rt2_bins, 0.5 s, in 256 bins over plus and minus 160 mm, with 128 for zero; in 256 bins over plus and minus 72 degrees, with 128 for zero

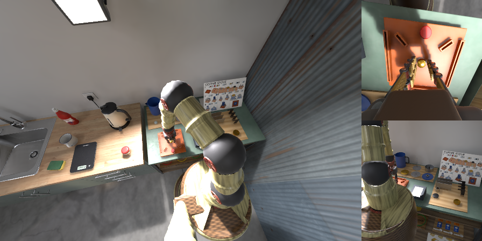R 420 228 905, 0 -1 -100, -26 96 0, 32. Base. Camera 44 188 1895, 50 -6 -87, -11 -99 0

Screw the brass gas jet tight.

0 128 128 128 128 128 128 255 128 128 128
